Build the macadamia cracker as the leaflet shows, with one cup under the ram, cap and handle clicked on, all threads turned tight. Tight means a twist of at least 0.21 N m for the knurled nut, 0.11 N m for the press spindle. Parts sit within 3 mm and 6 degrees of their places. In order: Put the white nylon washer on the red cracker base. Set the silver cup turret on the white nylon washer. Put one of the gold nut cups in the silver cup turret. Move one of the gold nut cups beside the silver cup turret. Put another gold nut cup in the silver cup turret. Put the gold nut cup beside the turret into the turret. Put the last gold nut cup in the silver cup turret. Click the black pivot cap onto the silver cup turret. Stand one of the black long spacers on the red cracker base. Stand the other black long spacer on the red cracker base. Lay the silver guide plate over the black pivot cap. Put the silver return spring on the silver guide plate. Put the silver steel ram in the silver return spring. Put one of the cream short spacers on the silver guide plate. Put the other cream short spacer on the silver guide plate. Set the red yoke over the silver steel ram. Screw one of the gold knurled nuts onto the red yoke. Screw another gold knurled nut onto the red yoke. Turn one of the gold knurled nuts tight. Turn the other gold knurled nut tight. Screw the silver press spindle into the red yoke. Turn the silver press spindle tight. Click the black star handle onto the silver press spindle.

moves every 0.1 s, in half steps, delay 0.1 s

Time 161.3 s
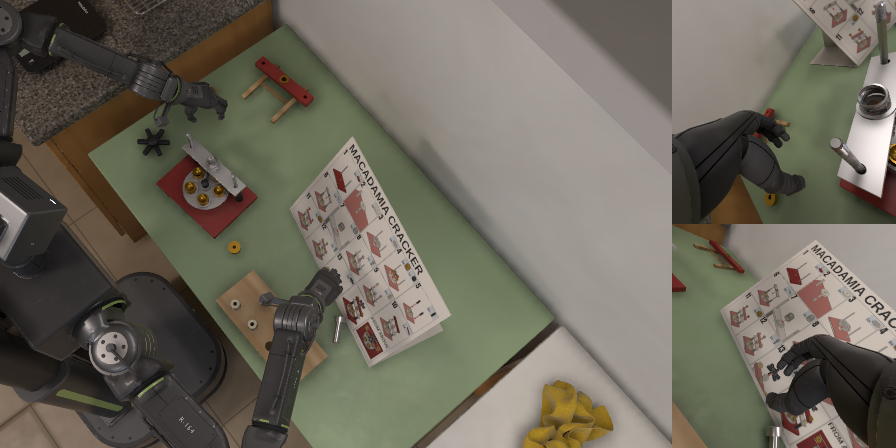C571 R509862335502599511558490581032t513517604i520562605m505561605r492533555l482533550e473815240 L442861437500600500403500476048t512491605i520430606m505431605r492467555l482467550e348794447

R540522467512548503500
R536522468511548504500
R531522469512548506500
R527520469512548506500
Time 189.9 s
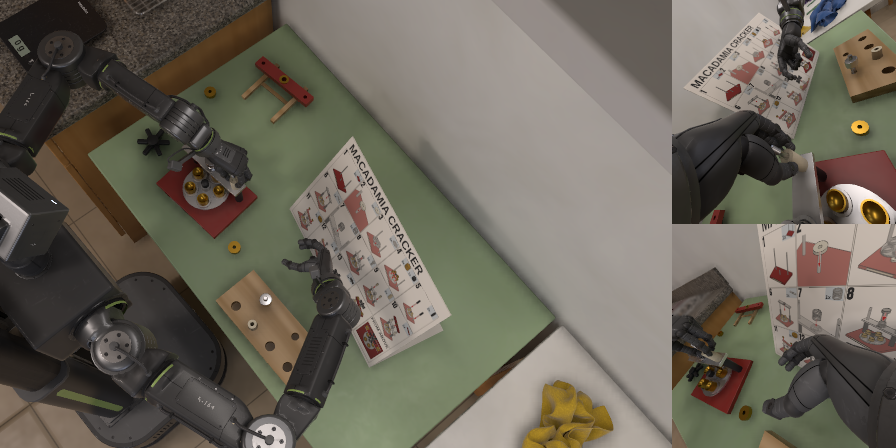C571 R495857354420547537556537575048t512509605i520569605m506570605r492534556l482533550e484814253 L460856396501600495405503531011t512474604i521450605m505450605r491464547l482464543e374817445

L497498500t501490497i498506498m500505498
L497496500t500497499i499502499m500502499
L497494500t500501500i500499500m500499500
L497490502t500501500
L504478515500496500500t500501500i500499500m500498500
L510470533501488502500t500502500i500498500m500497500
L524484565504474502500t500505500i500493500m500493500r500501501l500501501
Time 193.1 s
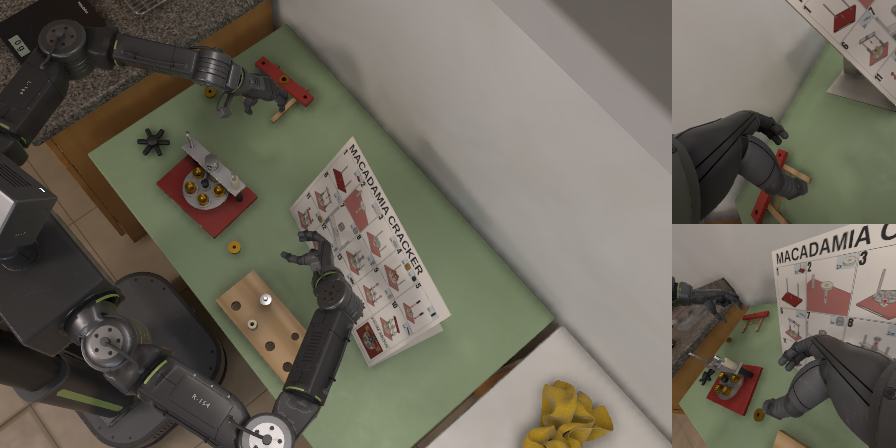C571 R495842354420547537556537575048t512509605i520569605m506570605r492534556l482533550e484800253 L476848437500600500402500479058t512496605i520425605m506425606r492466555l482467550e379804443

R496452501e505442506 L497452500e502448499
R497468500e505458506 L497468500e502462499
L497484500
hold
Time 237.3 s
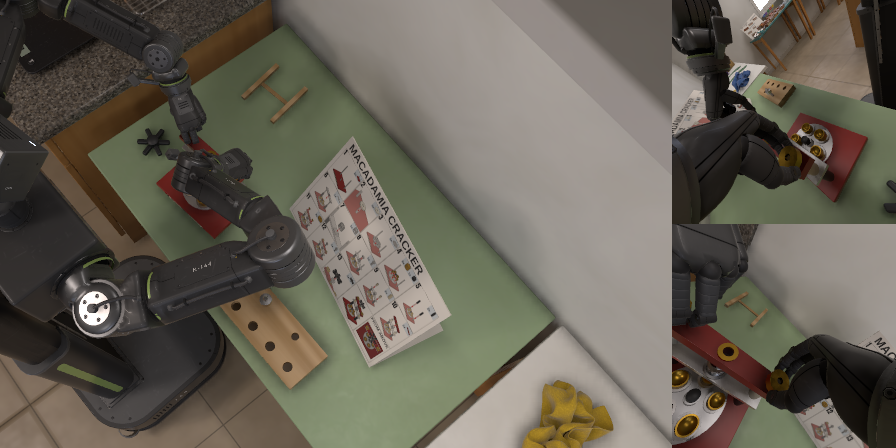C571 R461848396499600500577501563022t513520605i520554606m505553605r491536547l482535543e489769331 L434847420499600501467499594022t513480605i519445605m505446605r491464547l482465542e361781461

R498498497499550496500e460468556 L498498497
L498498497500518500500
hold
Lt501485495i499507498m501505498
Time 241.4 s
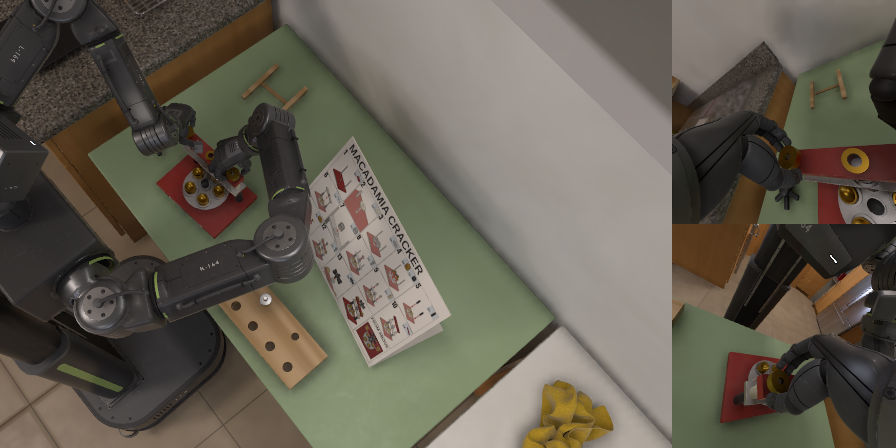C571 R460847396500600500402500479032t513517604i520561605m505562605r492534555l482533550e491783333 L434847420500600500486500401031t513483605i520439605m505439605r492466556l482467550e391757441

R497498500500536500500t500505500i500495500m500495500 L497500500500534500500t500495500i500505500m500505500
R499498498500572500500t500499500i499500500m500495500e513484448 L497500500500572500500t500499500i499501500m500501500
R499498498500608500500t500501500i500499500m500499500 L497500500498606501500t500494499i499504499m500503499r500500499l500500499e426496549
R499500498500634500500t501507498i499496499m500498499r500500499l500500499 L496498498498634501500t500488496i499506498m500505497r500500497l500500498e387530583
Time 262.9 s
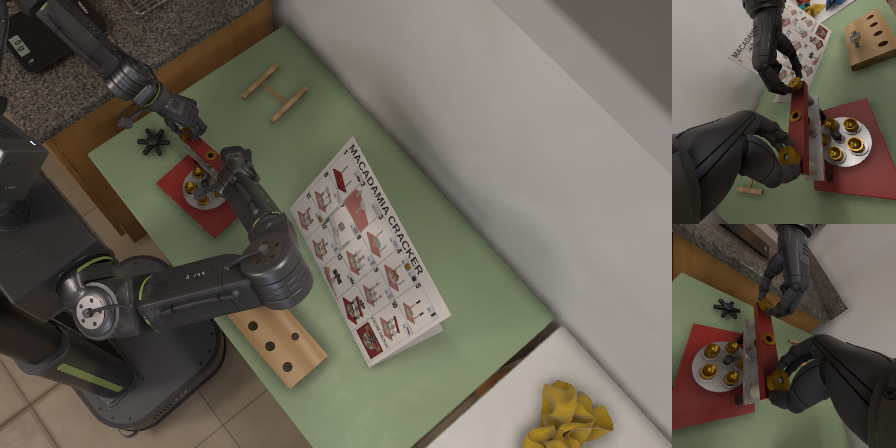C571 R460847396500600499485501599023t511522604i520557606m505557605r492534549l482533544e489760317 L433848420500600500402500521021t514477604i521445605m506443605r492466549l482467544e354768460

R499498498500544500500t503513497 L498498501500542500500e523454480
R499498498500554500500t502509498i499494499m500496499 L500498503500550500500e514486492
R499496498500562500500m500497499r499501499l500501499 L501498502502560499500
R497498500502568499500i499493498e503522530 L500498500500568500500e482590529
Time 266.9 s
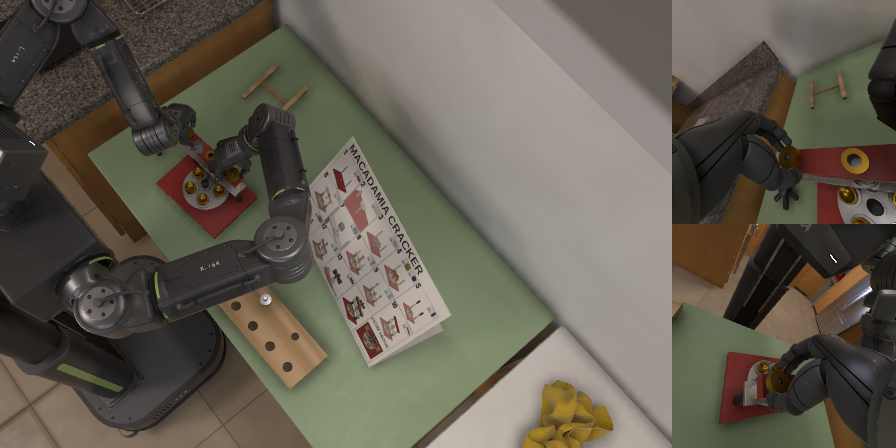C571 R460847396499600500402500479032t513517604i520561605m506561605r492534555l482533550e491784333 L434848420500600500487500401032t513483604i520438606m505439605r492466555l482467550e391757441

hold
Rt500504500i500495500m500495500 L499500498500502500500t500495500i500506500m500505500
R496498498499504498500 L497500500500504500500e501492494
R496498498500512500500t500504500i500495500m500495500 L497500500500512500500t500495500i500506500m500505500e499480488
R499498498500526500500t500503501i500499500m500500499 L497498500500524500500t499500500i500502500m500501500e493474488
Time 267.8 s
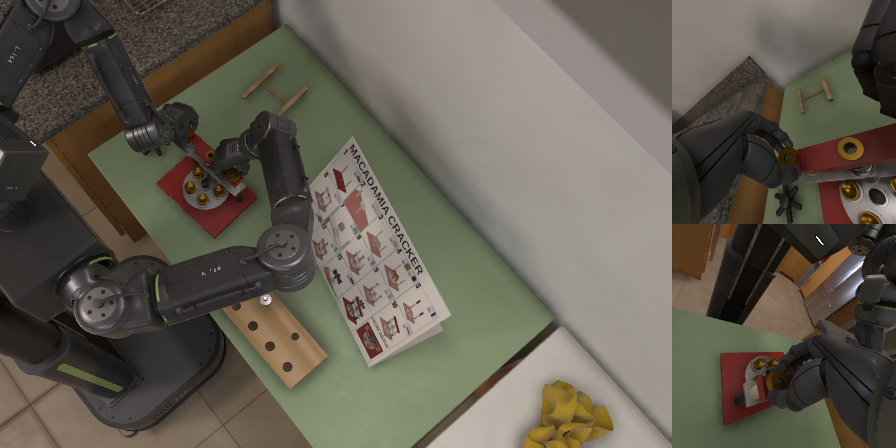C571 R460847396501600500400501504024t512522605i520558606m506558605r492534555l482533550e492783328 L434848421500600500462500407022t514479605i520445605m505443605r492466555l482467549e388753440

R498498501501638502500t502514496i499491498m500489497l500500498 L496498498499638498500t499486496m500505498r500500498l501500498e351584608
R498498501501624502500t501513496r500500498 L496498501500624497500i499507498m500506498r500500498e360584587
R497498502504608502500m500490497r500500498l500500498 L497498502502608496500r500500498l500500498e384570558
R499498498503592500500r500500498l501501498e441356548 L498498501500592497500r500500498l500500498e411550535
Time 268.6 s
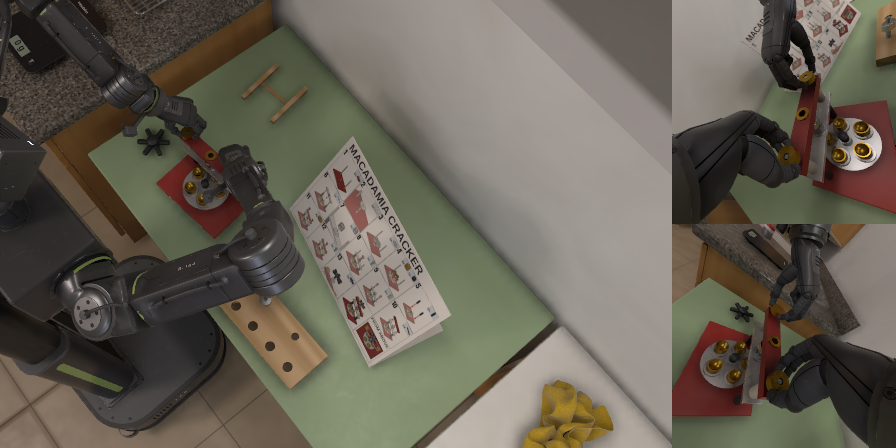C571 R460848396501600499468501595022t513521604i520555605m505556605r492533550l482534545e486755321 L433848420499600500400499503021t515477604i520444605m505443605r492467549l482467545e357768460

R500498497502540499500e525550473 L500498500499538498500t497488496r499499499l500499499
R502498499502540499500t502514496m500490497r500501499l500501499 L498498501500538500500
R502498499500540500500 L500498500500538500500
R502500499500548500500 L500498500500544500500e524460482
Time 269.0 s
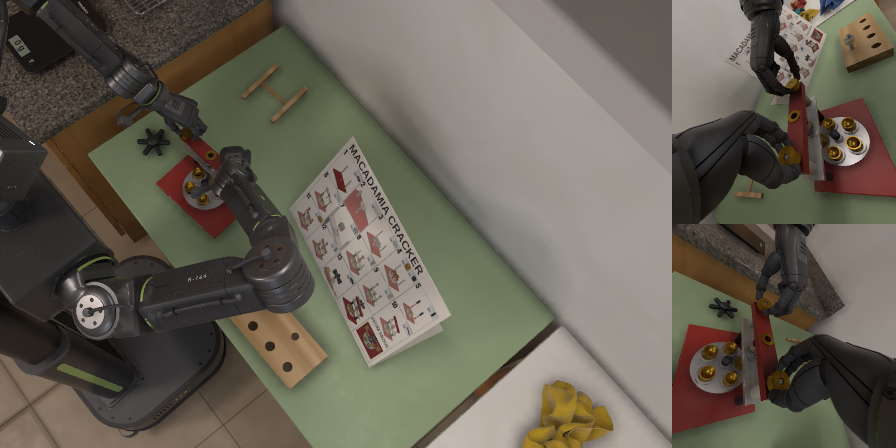C571 R460847396500600500489500599022t512522604i520556606m505557606r492534548l482534544e490763316 L433848420500600500403500525021t514478604i520444605m505443605r492466548l482465543e355766459

R500498497500558500500 L501498502500554500500t497488497r500499499e507502500
R499498498500566500500r500501499 L501498502502564499500e487558520
R499498498500570500500 L501498502500570500500e479598531
R499500498500586500500 L501498502500586500500
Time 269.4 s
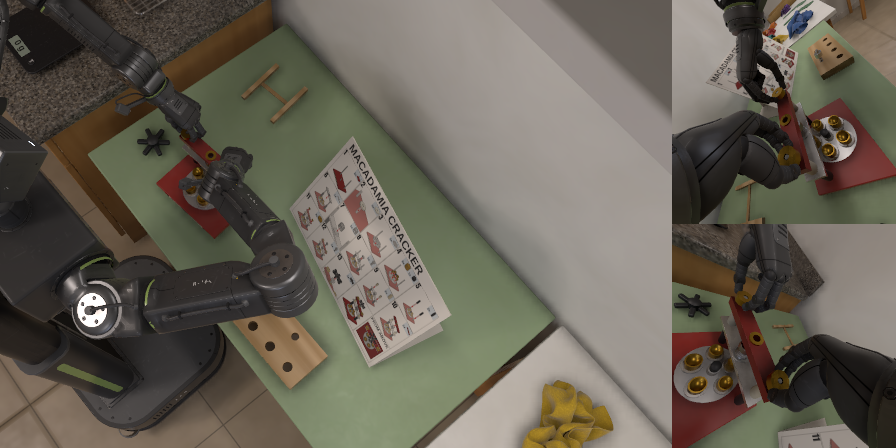C571 R460847396500600500519500598022t513522604i520556606m505557606r492534548l482535543e492769316 L433848420499600501414499551021t514478604i520444605m505443605r492465547l482465543e357765458

R499500498500608500500e484504588 L500498503498610501500
R499500498500630500500e457466625 L500498500497632500500
R499500498499642498500e424428651 L500498500496644501500e587556492
R498498497499624498500e418424633 L502498499494624499500
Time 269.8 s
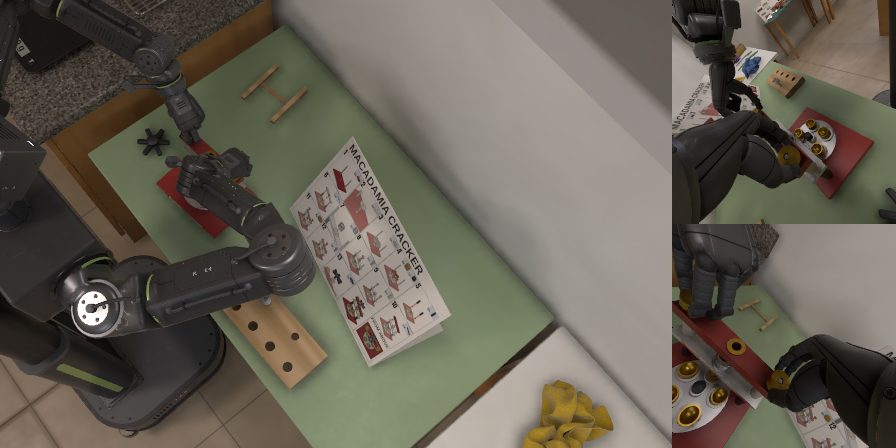C571 R460848396499600500567501574022t513522604i520556606m505557606r492535547l482535543e490770328 L433848421499600502453498588021t514477604i520444605m505443605r492465547l482465543e358780462

R498498497498580497500 L502498499494580499500
R499498496 L502498496497538500500
R499498496499512498500
hold
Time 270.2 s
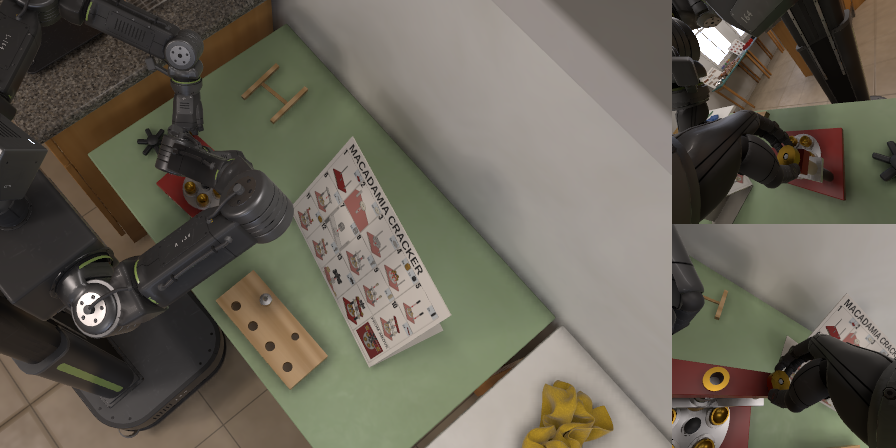C571 R460847396500600500596500529022t512522604i520556605m505557606r492535547l482535543e480761344 L433848421500600499506501600021t513477604i520444605m505442605r492465547l482465543e369785460

hold
hold
R499498496500484500500t501511497i499494498m500493497r500501500e488474497 L500498497500484500500t497491498i499505499m500505499r500499500
R499498496500462500500t500504499i500498499m500497499e491468484 L500498497500462500500t499497500i500502500m500502500
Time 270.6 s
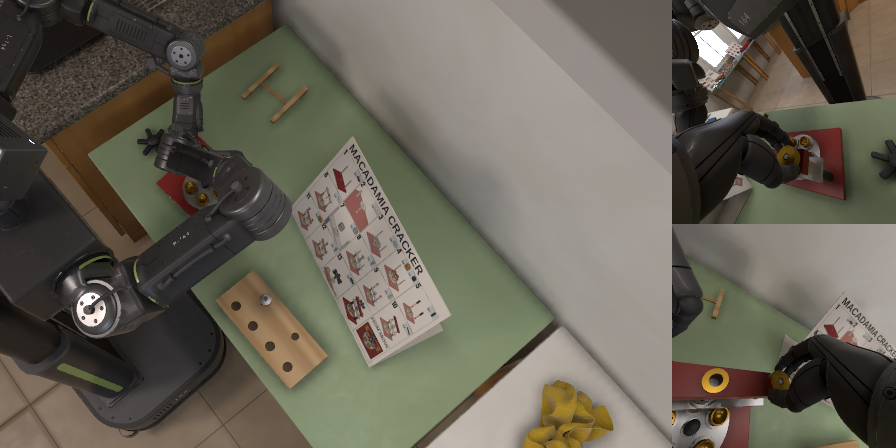C571 R460847396500600500596500528022t513522604i520556605m505557606r492535547l482535543e480760345 L433848421500600500507500600021t513477604i520444605m505443605r492465547l482465543e369785460

R499498496500424500500t500499500i500501500m500501500r500499500 L500498497500424500500t500501500i500499500m500499500r500501500e450480510
R498498497498390501500t499499500i500501500m500502500r500499500e551516406 L502498499500390500500m500499500r500501500
R498498497498370501500t499498500i500502500m500502500e578558368 L502500499500368500500t501501500i500498500m500498500
R502500496501364502500t499498500i500502500m500502500e582586350 L502498499500362500500t500502500i500498500m500498500
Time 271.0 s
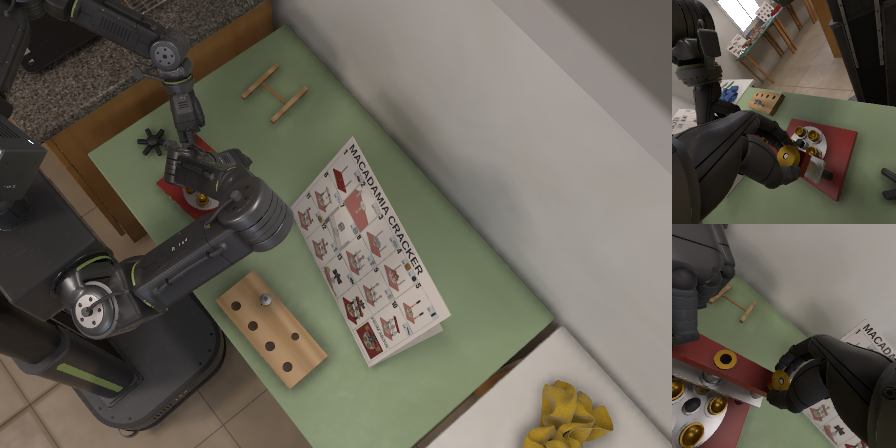C571 R460847396500600499576501565026t513520604i521558605m505559606r492535547l482535543e481756339 L433848421500600501465499594025t513479604i521442605m505440605r492465547l482465543e362782461

R504498495503378500500t499496500i500504500m500503500e559578370 L502496496499376498500t500503500i499498500e477402483
R505498496504396499500t500497500m500503500e535552403 L499494496498396497500e499404476
R500498497504410499500r500500502l500500501e516524438 L494496492498414497500i500499500r500500501l500500501e498450487
R499500498503418500500m500500499r499501504l500499503 L494496492496422498500t500501500i500499500e484512505
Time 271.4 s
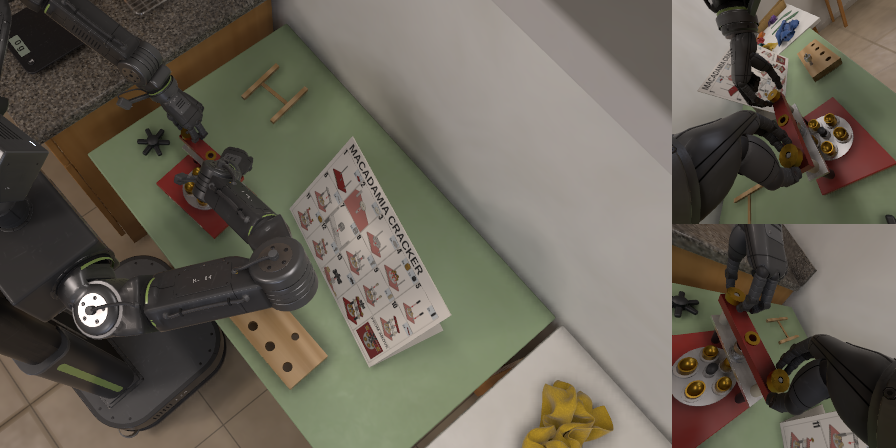C571 R460847396501600499519501598033t512517604i521562605m505563606r492535547l482535543e491768318 L434848421499600501414499551030t513482604i520440605m505439605r492465547l482465543e356768459

R498500501501422502500i499500500r500499504 L498498497499424498500r500500502l500500502e482552516
R500498503501428502500r500500502l501499504e479446519 L501496502500426497500t500501500r500502503l500500503
R502496503503432500500m500499500r500498503l501499503e490474513 L502496503500428497500r500501504l500502504
R502496503503434500500l500499503 L501496502500428497500
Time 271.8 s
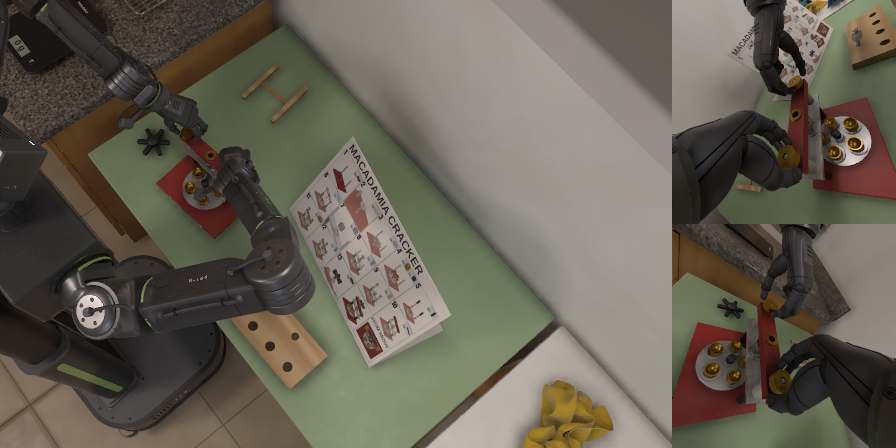C571 R460848396500600498476502597033t513517604i520562605m505562605r492534551l482533547e490763316 L433848420499600500401499512031t513482604i520439605m505439605r492467550l482466546e354771461

R501496502503416500500r500499502e532606476 L500498497500414497500r500500502l500500501
R500498497500392500500r500500502 L500500497502392499500r500500502l501500501e576516490
R501498494500370503500 L502500496500372500500l501500501e617484472
R499498496501356504500 L502498496500358500500r500500502l500501502e650442443
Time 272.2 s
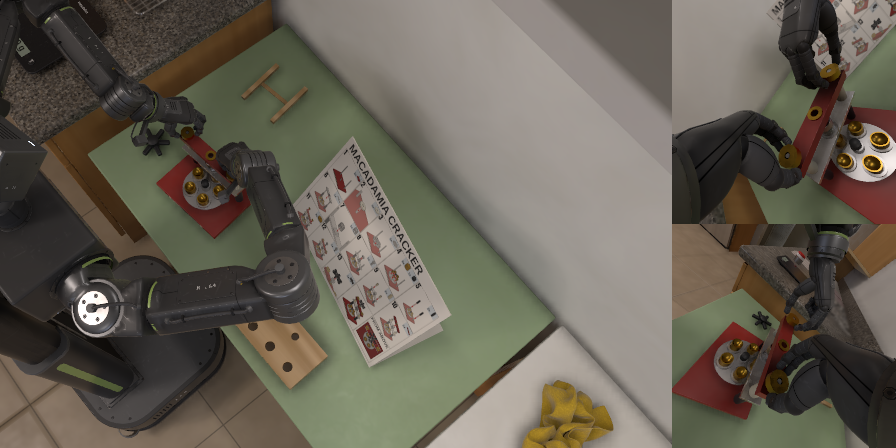C571 R460848396502600498433503575033t513517604i520562605m505562605r492533554l482532549e493773314 L433848421499600499408499462031t513482604i520439605m505439605r492467553l482467548e358777461

R496498498501350504500r500501501 L499498498503354500500e665398407
R494498499501350504500e478524613 L497498500504352502500l500500501e661384378
R494496499500378503500l501500501e473498601 L496496501506378501500e621404388
R494496499501424502500 L496494501506422501500
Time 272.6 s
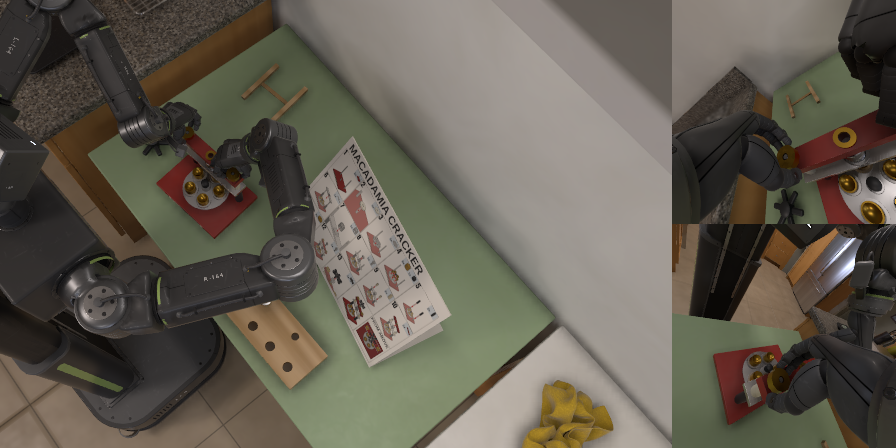C571 R460848396500600500400500502033t513517604i520562605m505562605r492534556l482532550e493785325 L434848420500600498463498407031t513482604i520439605m505439605r492467555l482467550e382765450

hold
hold
hold
hold
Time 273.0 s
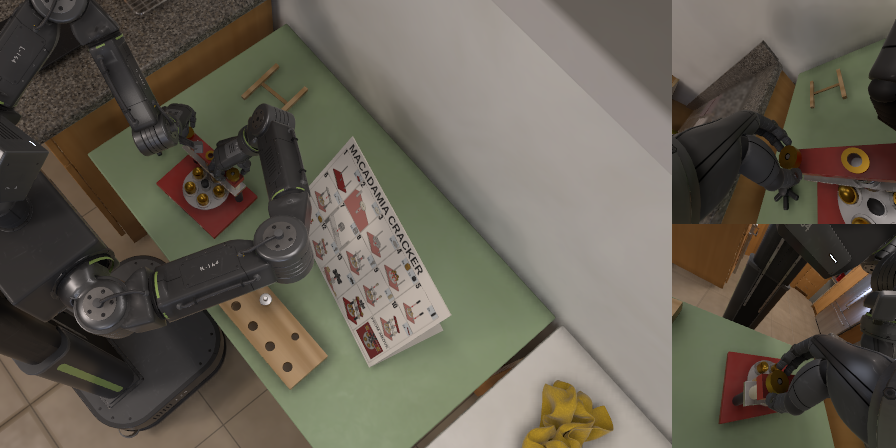C571 R460847396500600501402500479033t513517604i520562605m505562605r492534556l483532550e491784333 L434848421500600500487500401031t513482604i520439605m505439605r492467555l482467550e391758441

L499500498500500500500
Ri500499500m500499500 Li500501500m500501500
Rt500505500i500494500m500495500 L499498498500502500500t500496500i500506500m500505500
R499498498499504498500m500495500 L499498498500504500500e502488493
R499498498499514498500i500494500m500495500 L500498500500514500500t499496500i500506500m500505500e500476487
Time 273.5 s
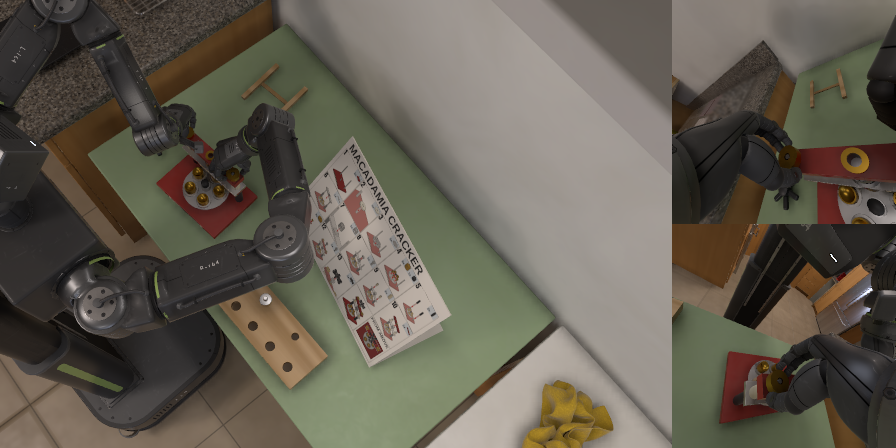C571 R460847396500600500402500479027t513519604i520559606m505559605r492534556l483532550e491784333 L434848420500600500486500401026t513481604i520442606m505441605r492467555l482467550e391758441

R500498497500526500500t500499500i500499500m500499500 L499500498500526500500t499500500i500502499m500501499e495472486
R500500497500556500500t500505499i500496499m500497499r500500499l500500499 L499500498500556500500t500494499i499504499m500503499r500499500
R500500497500594500500t501512497i499494498m500495498r500500497l500500498e517484429 L499500498500594500500t501488497i499506498m500505498r500500498l500500498
R500500500500626500500t502515496i499492497m500493497 L496498498498624501500t501487497m500506498l501500498e403516571
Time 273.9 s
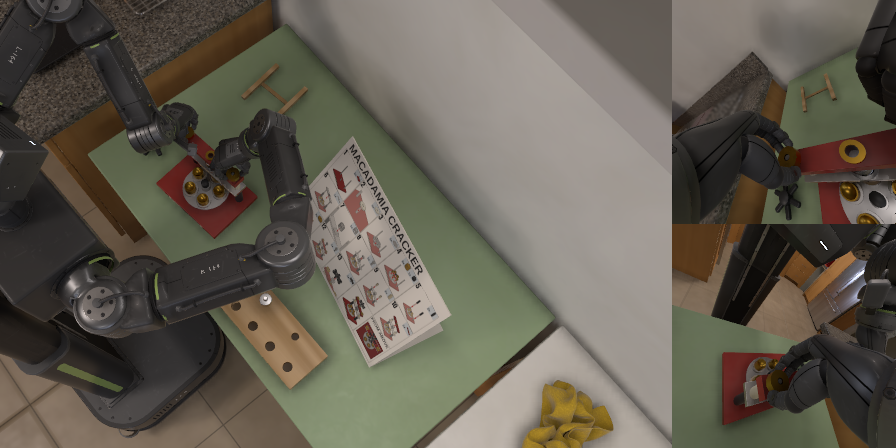C571 R460847396500600500400500498024t512521604i520557606m505557606r492534555l482532550e492783331 L434848421500600500468500405023t513479604i520444605m505443605r492466555l482467550e390754439

R500498500500642500500i499492498m500492497l501500498 L496498498500642500500t500486496i499506498r500500497e366554602
R498498501501636502500t503512497r500500498l501500498 L494498499499636498500m500506498l501500498e352582605
R497498500503618500500r500500498 L496498501500620497500r500500498e365580583
R497498500504602502500r500500498l500500498e464380509 L497498502500602497500r500500498l500500498e390568556
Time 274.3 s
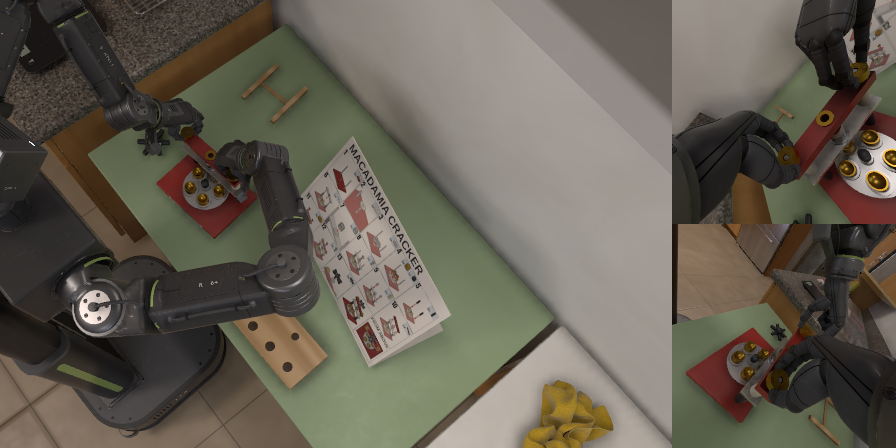C571 R460848396501600499425502567022t513522604i521557605m506556605r492534552l483533547e493776318 L434848420499600500412499452021t514478604i520444605m505443605r492466552l483467547e373759452

R499498498503588500500m499494498r500500498l500500498e442360546 L498498501500588497500t499488497r500500498l500500498e414550535
R498498497501570502500e451394545 L500498503499570498500e440532520
R495498496500552503500r500500498l500501498 L500498503499554498500t498488497r500500498l500500498
R495498496500542503500 L500498503499544498500e476508505
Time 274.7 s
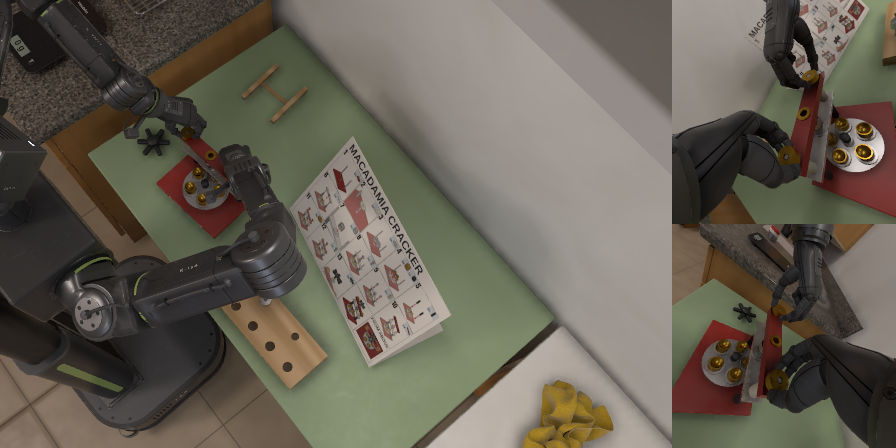C571 R460848396501600499465501594022t513521604i521556605m505555605r492534550l483533545e486756321 L433848420499600500400499499021t515477604i520444605m505443605r492467550l482467545e358768459

R498498497501540502500 L500498500499540498500
R499498498502540499500r499501499l500501499e529556468 L500498500499540498500
R499498498502542499500 L498498501500538500500t497487496r499499499l500499499
R500498500502540499500 L498498501500538500500
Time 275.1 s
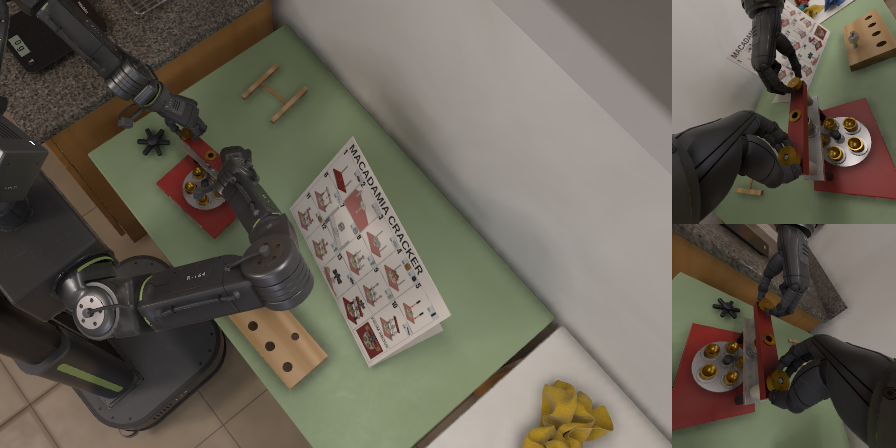C571 R460848396500600499486501599022t511522604i520556605m505556605r492534548l482534543e489761317 L434848420500600500402500522021t515478604i520445605m505444605r492467548l482467544e355768460

R499498498500546500500r500501499l500501499 L498498501500542500500e524460482
R500498500500554500500 L501498502502552499500e510496497
R499498498500564500500 L501498502502562499500r500499499l500499500
R500498500502570499500 L501498502499568498500e479596531
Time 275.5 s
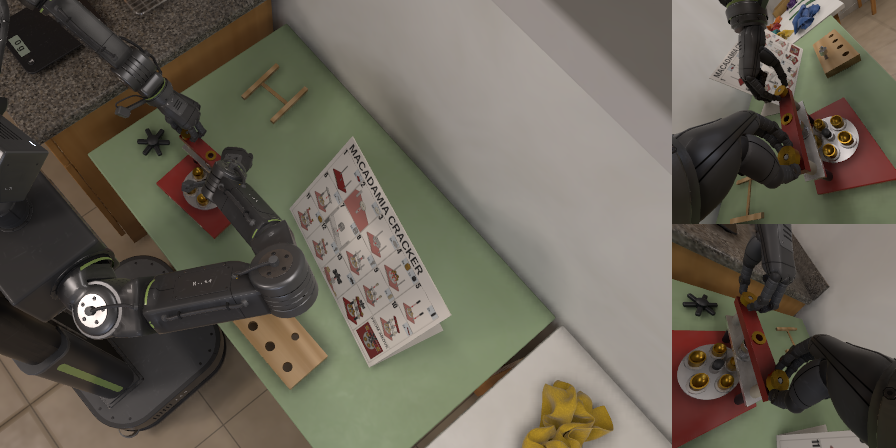C571 R460848396500600499512501599022t512522604i521557605m505556605r492535547l482535543e492767316 L433848420499600501411499546021t514478604i520444605m505443605r491466548l482466543e358762457

R500500500500580500500 L501498502498580501500
R500500500500604500500e488510580 L500498503498602501500
R497500500500626500500e462474622 L501498502497626500500
R497500500499642498500e431436650 L500498500497642500500t496488497r500499500
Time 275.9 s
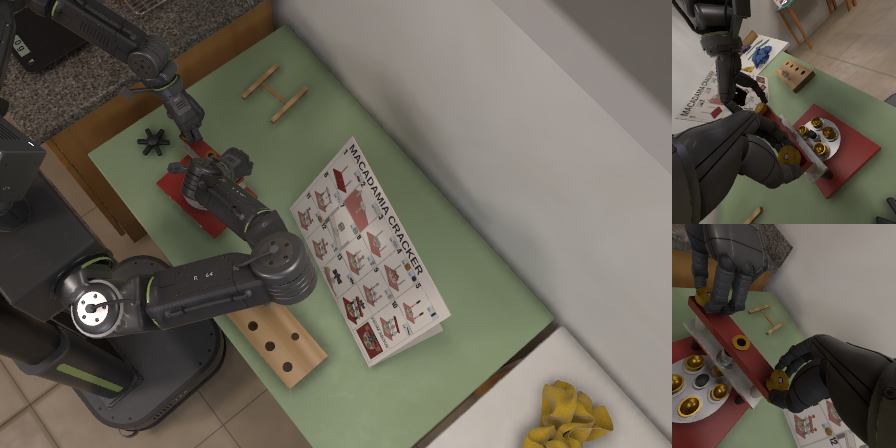C571 R460848396499600500557501582022t512522604i521557606m505556605r492535547l482535542e492771322 L433848421499600502442498581021t515478604i520444605m505443605r491465547l482465543e356776461

R497498500499630498500e415420640 L500498500494632499500
R499498498499590496500 L502498499494590499500
hold
Rt504513497r500501499 L503496498500516500500
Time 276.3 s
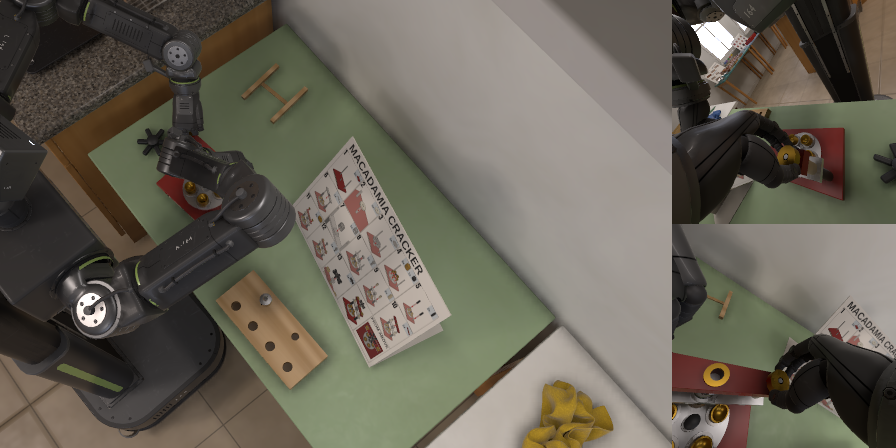C571 R460848396500600501595500531022t511522604i520556605m505556605r492535547l482535542e481761342 L433848421500600500503500600021t514477604i520444605m505443605r491464547l482465543e367784460

hold
hold
R499498498500484500500t504511497m501495498e489476498 L500498497500484500500t497490497i500505499m500506498e494492502
R500498500500462500500t501505499i499497499m500498499e492468486 L502498499500462500500t498496499i500502500m500503499
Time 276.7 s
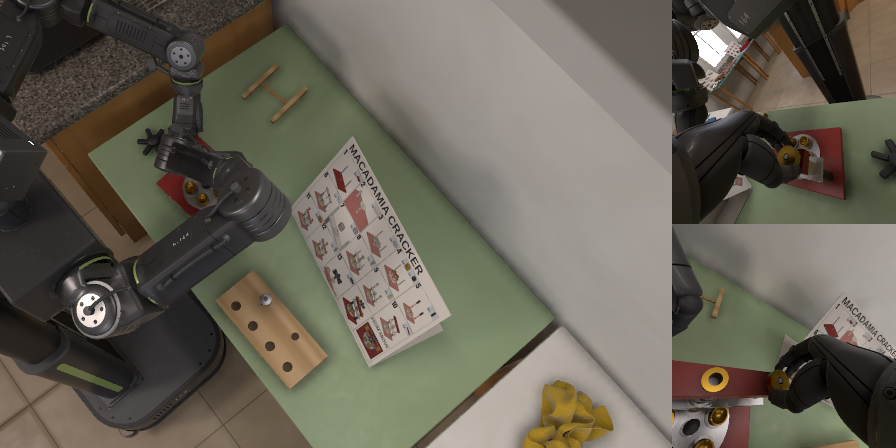C571 R460848396501600500596499528022t512522604i520556605m505556605r492536547l482535542e480761345 L433848421500600500507500600021t514478604i520444605m505443605r492464547l482465543e369785460

R500498500500424500500t499500500i500501500m500501500 L502498499500424500500t500501500i500499500m500499500
R499498498498390501500t499499500i500501500e551516406 L502498499500390500500e428472512
R499500498498370501500t500499500i500502500m500502500e578558368 L502498499500368500500t500502500i499498500m500499500
R499500496501364502500t500498500i500502500m500502500e580584351 L502498499499362498500t500502500i499498500m500498500
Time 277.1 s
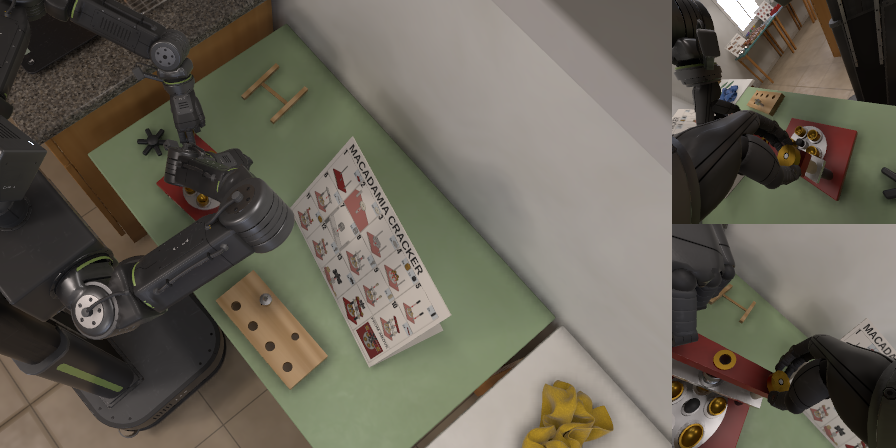C571 R460848396500600499576501565026t512520604i520558605m504558605r492536547l482535542e481757339 L434848421500600501465499594025t514479604i521442605m505441605r492464547l482465543e362782461

R502498496503378500500t500497500i500503500m500503500e557576371 L500498497498376497500t500503500i499498500m500498500
R504498495504396499500t500498500i500503500m500502500r500499501l500500501e533550405 L498496497498396497500e502398473
R502498496503412500500r500498503l501498502e516524438 L494494492496414498500t500502500r500501501l500500501e499442483
R499498498503420500500t501500500r500498505l500499503 L494496492497424500500r500502503l500501503e490508503
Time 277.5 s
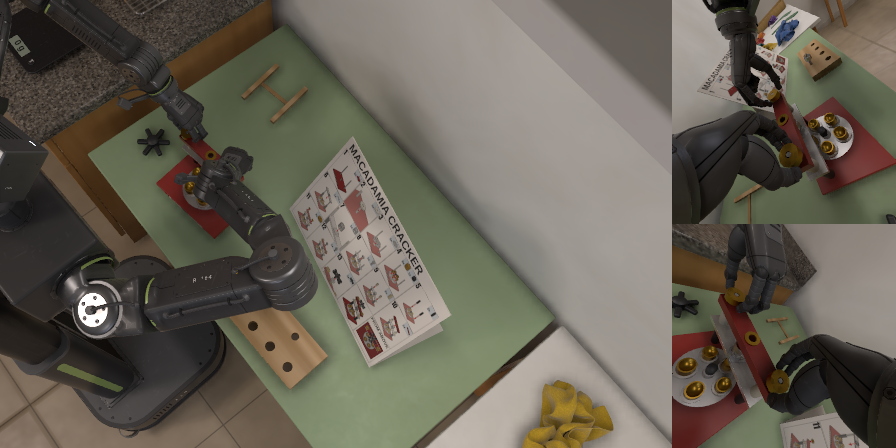C571 R460848396501600499519501598031t512517604i520561605m504561605r492535547l482535543e491768318 L434848421499600502414499551030t514482604i520439605m505439606r492464547l482465543e356768460

R497498500501426502500m501501500r500499503l500499505 L496496495497426500500t499501500i500499500r500501505l500501502
R498498501501428502500r500501504l500499504e479444519 L501498502500426497500l501501504
R501498502503432500500r500501503l500500503e486466518 L502496503500428497500r500500502l500500503
R502496503503434500500e508524497 L501498502500428497500r500500502
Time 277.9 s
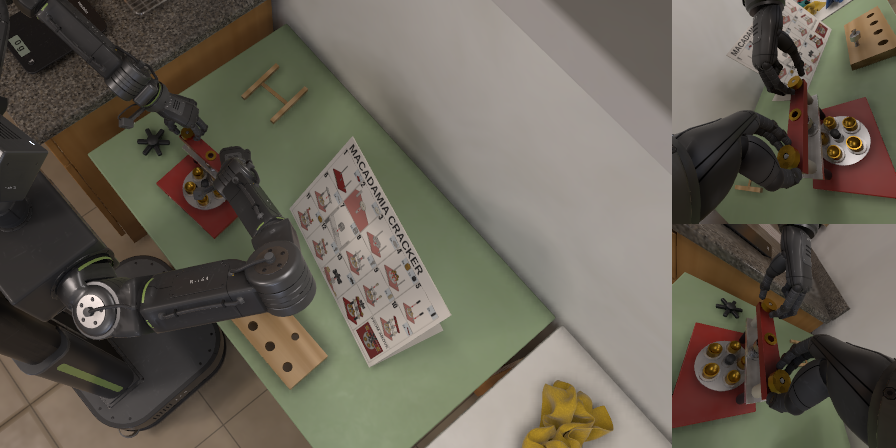C571 R460848396500600498476502597032t512517604i520562605m505562605r492534552l482533548e491764315 L433848421499600500401499512031t513482604i520439605m505438606r492466552l482466547e354771460

R502498503502420499500r500500502l500500501e530598477 L502498499500416497500l500500501
R502500499500396500500 L500498497502394499500r500500502e570522492
R501498494500372503500 L501498494502374499500r500500502l501500501e610490476
R498498494501356504500r500499501l501500501 L500498497502360499500e646450447
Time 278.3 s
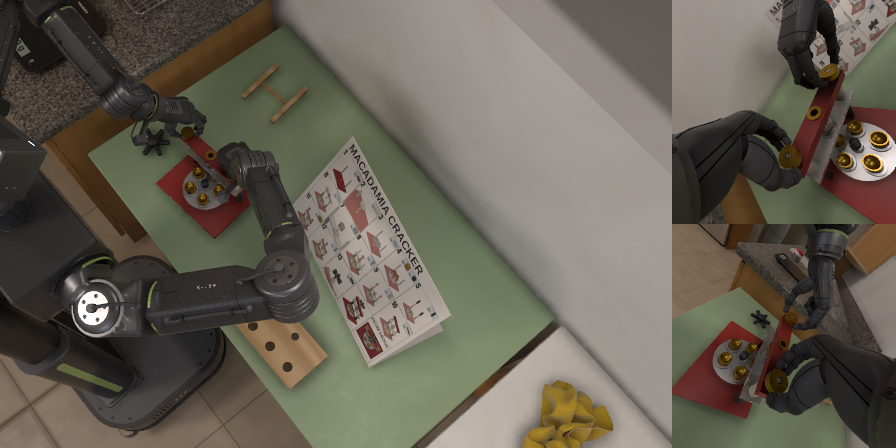C571 R460848396502600498435503576032t513517604i520562605m505562605r492535555l482533549e493773314 L434848421499600500407499463031t513483604i520438605m505438606r492466554l482466548e358776461

R495496496502350506500 L500498497502354499500l500500501e665402410
R493498498502348503500e479528611 L497498500503352500500l500501501e660384380
R494496499501374502500e474500605 L497496500506374501500e625402387
R494496499500420500500 L496494501506418501500
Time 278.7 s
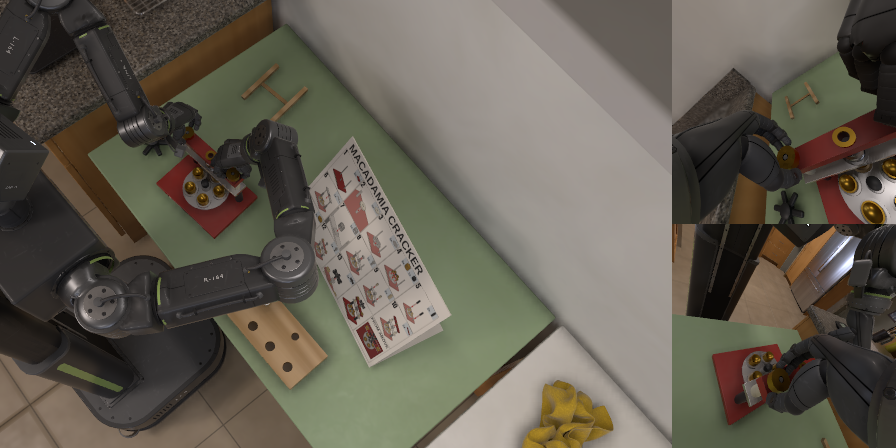C571 R460848396500600500400500504032t513517604i520562605m505562605r492534556l482533550e493785325 L434848420500600498462498408031t513483604i520438605m505438606r492466555l482467550e382765451

hold
R497498500499488498500
L497500500
hold
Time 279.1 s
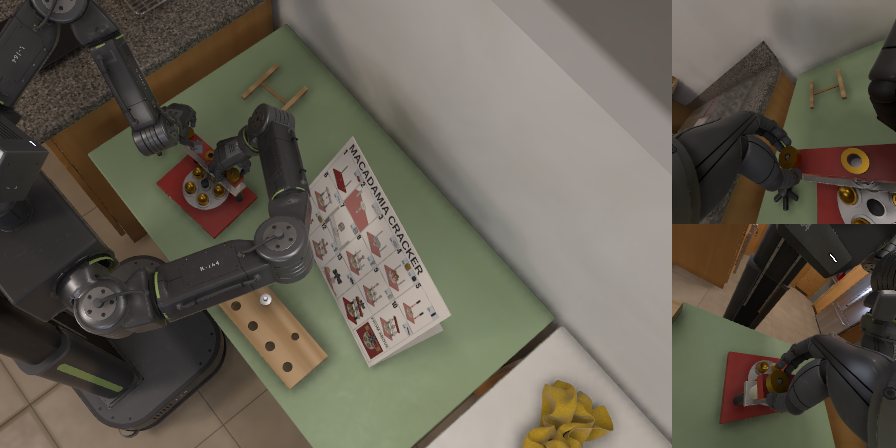C571 R460847396500600500402500479032t513517604i520562605m505562605r492534556l482533550e491784333 L434848421500600500486500401031t513483604i520438605m505438606r492466555l482467550e391758441

R499500498
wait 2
R497500500
hold
R497500500
